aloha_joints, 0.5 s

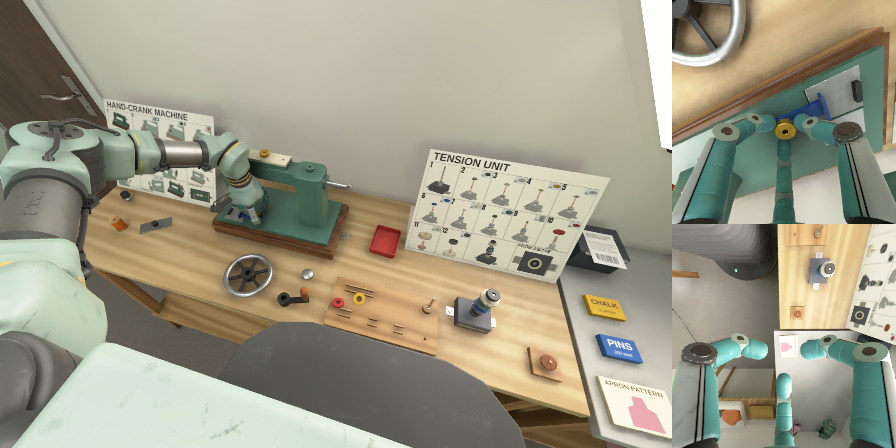R joints 147 73 -122 132 -105 121 -135, 304 -349 397, 0 0 -100, 86 -51 0, 40, tips 0 -28 133, 24 14 133, -24 14 133. L joints 85 51 -115 80 -111 67 107, 547 400 85, 11 2 -99, -7 100 2, 26, tips 0 22 146, 17 -10 146, -19 -11 146. Torso joints 459. Base. Head 16 51. Camera 99 21 689, 61 17 -77, 27 -96 0
[1.492, 0.897, -2.002, 1.393, -1.937, 1.162, 1.862, 0.18, 0.000, 0.022, 0.146, 0.017, -0.010, 0.146, -0.019, -0.011, 0.146, 2.566, 1.280, -2.126, 2.302, -1.835, 2.109, -2.353, 0.28, 0.000, -0.028, 0.133, 0.024, 0.014, 0.133, -0.024, 0.014, 0.133, 0.459, 0.000, 0.000, 0.000, 0.276, 0.883]

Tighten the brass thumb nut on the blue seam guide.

[1.425, 0.923, -1.887, 1.390, -1.980, 1.200, 2.598, 0.13, 0.000, 0.018, 0.147, 0.013, -0.008, 0.147, -0.015, -0.009, 0.147, 2.564, 1.279, -2.126, 2.300, -1.835, 2.107, -2.353, 0.28, 0.000, -0.028, 0.133, 0.024, 0.014, 0.133, -0.025, 0.014, 0.132, 0.459, 0.000, 0.000, 0.000, 0.276, 0.883]
